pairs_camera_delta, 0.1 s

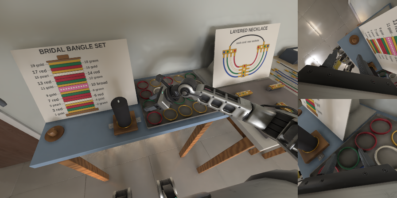R 4 21 560, -67 30 68, 32 -71 63, 67. L -410 29 276, 0 66 75, 56 -62 55, 60. Base. Head -11 48. Camera 452, 0 -67 -75

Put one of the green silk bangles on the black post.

R: position x=+0 y=-3 z=-4 grip=-5 | base forward=+0 left=+0 turn_left=+0.0
